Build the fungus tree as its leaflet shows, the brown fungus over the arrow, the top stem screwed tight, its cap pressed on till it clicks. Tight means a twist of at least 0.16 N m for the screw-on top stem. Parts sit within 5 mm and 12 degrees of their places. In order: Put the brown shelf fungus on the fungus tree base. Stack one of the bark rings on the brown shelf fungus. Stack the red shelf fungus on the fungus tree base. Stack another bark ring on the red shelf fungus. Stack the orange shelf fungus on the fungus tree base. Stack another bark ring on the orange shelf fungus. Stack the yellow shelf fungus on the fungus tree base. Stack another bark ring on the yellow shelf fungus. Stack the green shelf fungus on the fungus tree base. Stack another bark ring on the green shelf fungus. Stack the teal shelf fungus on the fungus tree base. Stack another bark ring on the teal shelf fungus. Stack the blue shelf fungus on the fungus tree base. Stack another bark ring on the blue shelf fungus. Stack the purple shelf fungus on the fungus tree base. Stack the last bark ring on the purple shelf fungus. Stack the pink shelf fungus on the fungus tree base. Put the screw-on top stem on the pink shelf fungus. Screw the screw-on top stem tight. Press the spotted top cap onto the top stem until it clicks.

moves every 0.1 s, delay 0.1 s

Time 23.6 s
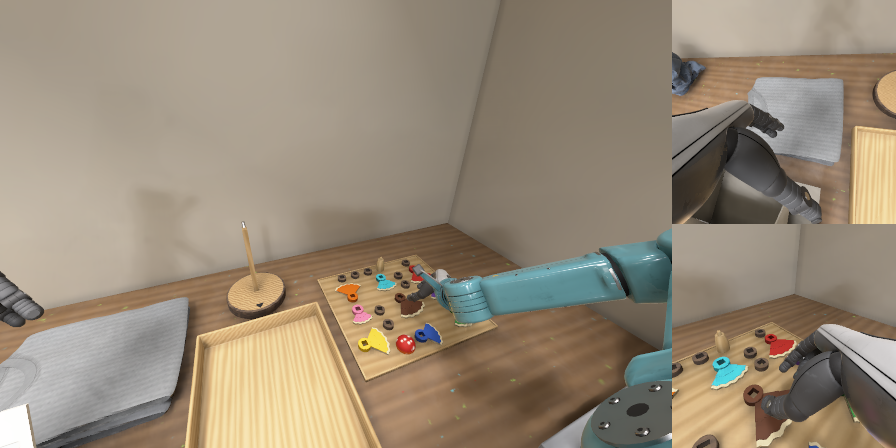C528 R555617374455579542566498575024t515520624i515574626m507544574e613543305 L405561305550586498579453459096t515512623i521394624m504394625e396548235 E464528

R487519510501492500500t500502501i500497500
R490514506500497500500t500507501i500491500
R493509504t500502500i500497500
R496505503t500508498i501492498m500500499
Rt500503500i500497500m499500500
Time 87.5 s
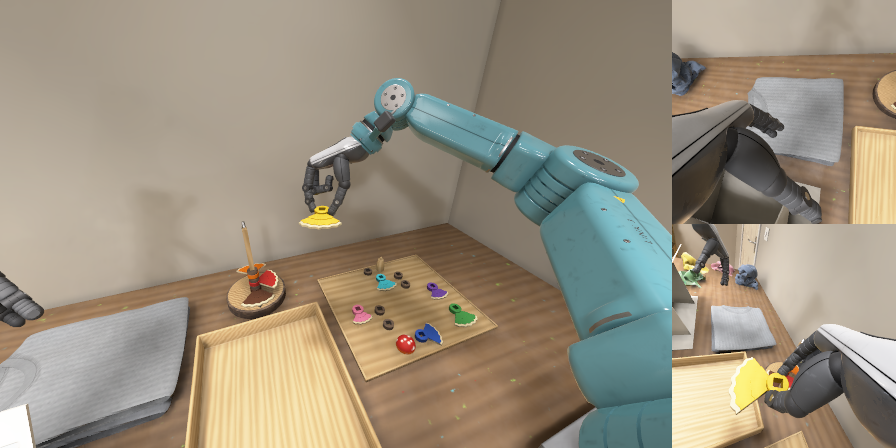C528 R494549360483593466409498542013t515527624i515566625m506545564e579528328 L405561305550586498579453459096t515512623i521394624m504394625e396548235 E464528

R454510528501541501500e474484503
R454512528501541500500
R453513529501541500500
R451515529502539499500
R451517530502532499500
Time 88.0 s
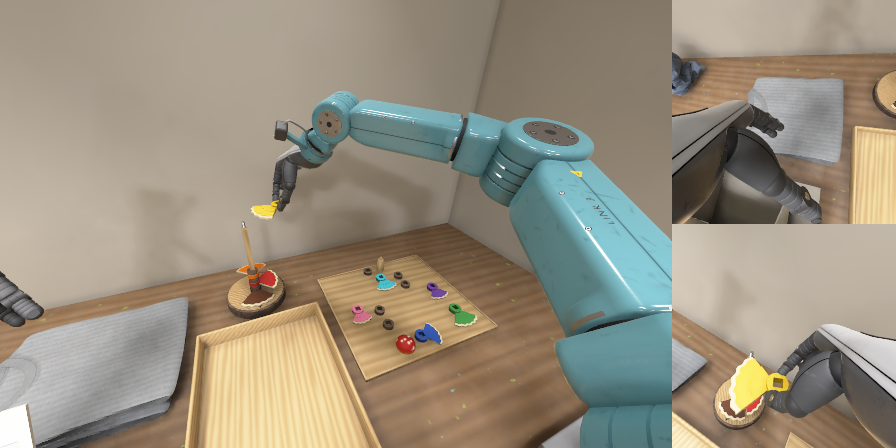C528 R469553376464592486461499592013t515527624i515566625m506545564e562520330 L405561305550586498579454459096t515512623i521394624m504394625e396548235 E464528

R453517529502523500500
R463515524501512500500e442510493
R475511516501505499500
R488506508
hold
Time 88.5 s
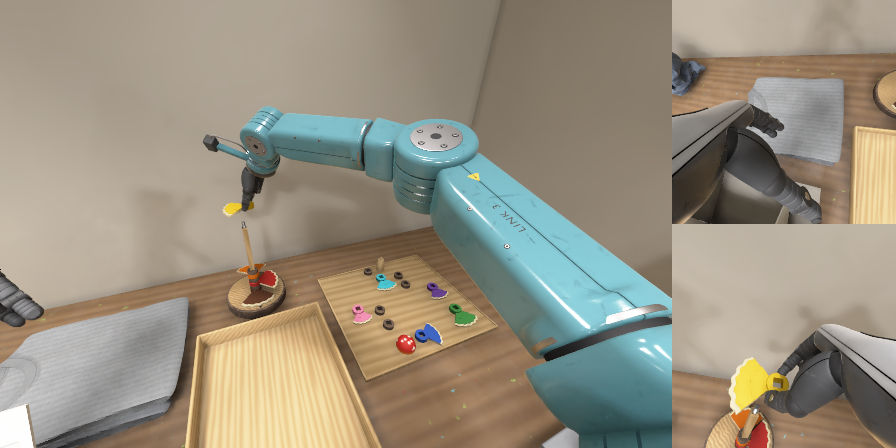C528 R448560389462592500496498600013t515527624i515566625m506545564e531522327 L406561305550586498579453459096t515512623i521394624m504394625e396548235 E464528

hold
R500501501
hold
hold
hold
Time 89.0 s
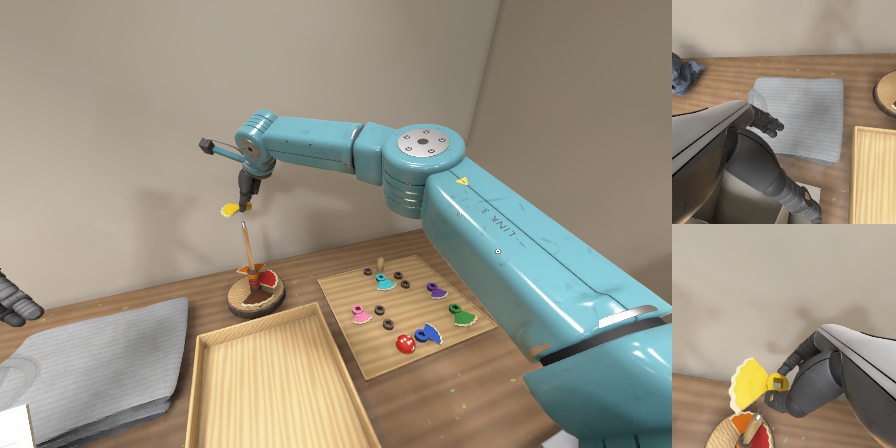C528 R447561390462593501496497600013t515527624i515566625m506545564e529523327 L405561305550586498579453459096t515512623i521394624m504394625e396548235 E464528

hold
R499502491500498500500
R499504483500496500500
R499507483500495500500
R499511488500495500500
R499514494
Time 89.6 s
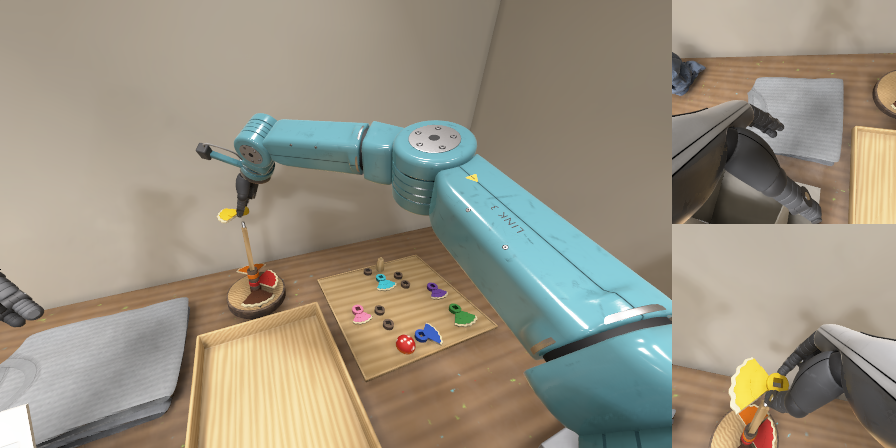C528 R447562385462593500491497600013t515527624i515566625m506545564e533522328 L405561305550586498579453459096t515512623i521394624m504394625e396548235 E464528

R500513498
R500512499
R500512500
R500513500
R500513500
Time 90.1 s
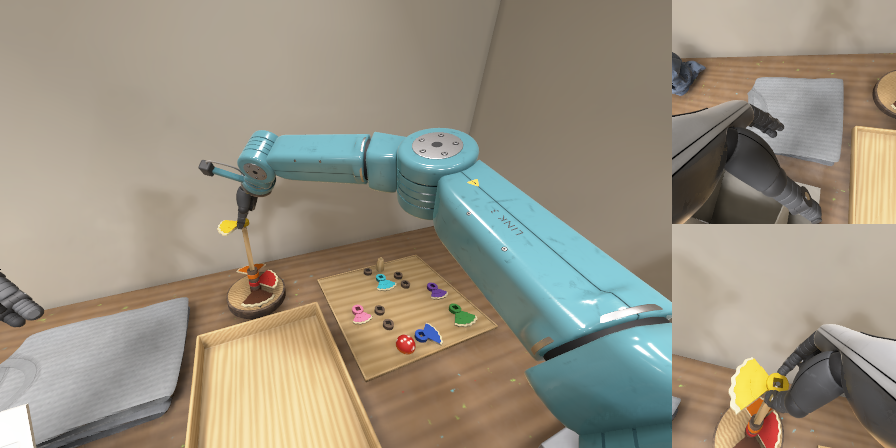C528 R446569383463593499489497599013t515527624i515566625m506545564e534524329 L405561305550586498579453459096t515512623i521394624m504394625e396548235 E464528

R500516500e500504501
R500522500e499507502
R500532500e499512503
R500540500e499516503
R500543500e496518503
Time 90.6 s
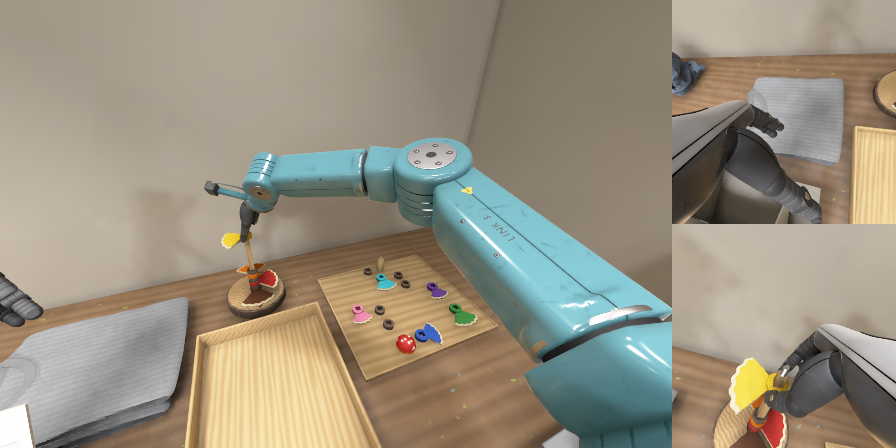C528 R447580383463593498489497599013t515527624i515566625m506545564e534528330 L406561305550586498579453459096t515512623i521394624m504394625e396548235 E464528

R500543500e496519502
R500536500
R500528500t501516496i503485496m500500499
R500518500t500505499i501495499
R500511500t500499500i500501500m500500501
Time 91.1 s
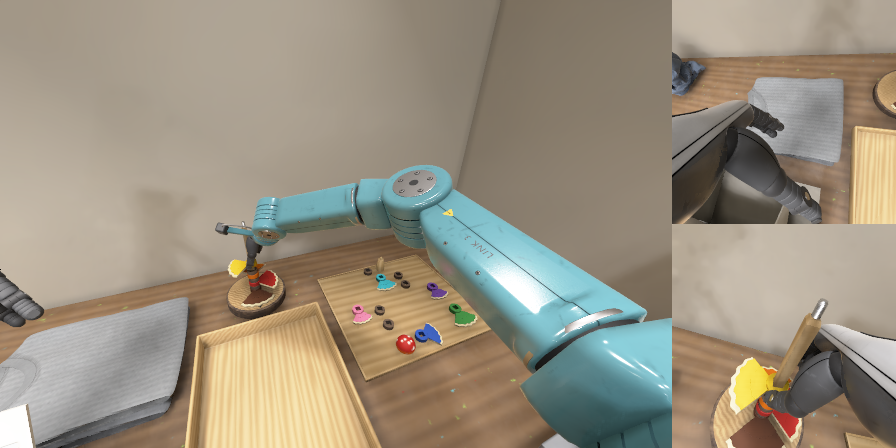C528 R447600383463593498489497599013t515527624i515566625m506545563e532537331 L406561305550586498579453459096t515512623i521394624m504394625e396548235 E464528

R500506500t500499500m500500501
Rt500498500i500501500
Rt500498500i500502500
Rt500495500i500505500m500500501
Ri500505500m500499505
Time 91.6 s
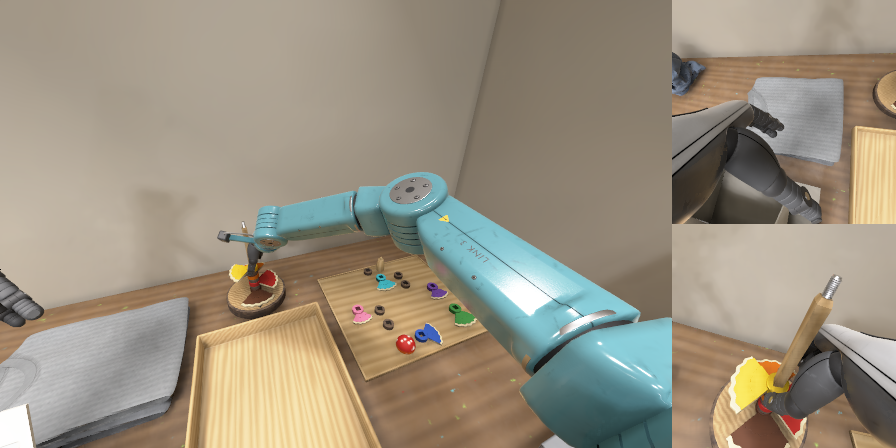C528 R447603383463593499489497599017t515524624i515568625m506545564e532539331 L405561305550586498579453459096t515512623i521394624m504394625e396548235 E464528

Rm500499507
R501499500t501500500i500501500m500499507
R507494500m500500505
R517488501m500500503
R531483502
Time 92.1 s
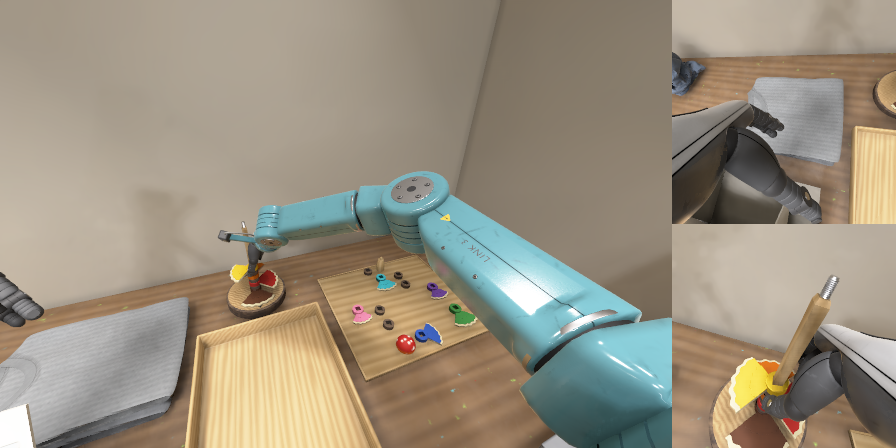C528 R448602383463593499489497599022t515521624i515573625m506543572e533539331 L406561305550586498579453459096t515512623i521394624m504394625e396548235 E464528

R542482502500497500500m500500501e546485505
R553489500499485500500e561490503
R558499497499474500500e567497499
R554505494499470500500e560507496
R544507492499471500500e546515495
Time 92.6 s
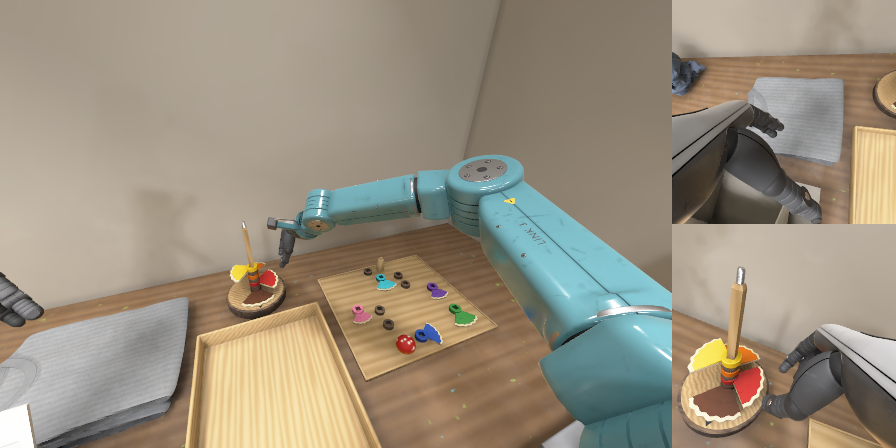C528 R470596383464593491470497595022t515521624i515573625m506543574e559534333 L405561305550586498578453459096t515512623i521394624m504394625e396548235 E464528

R539509492500471500500e539527494
R541509492500470500500e534535493
R544510492499469500500e527534492
R547510490499466500500
R551511489500462500500
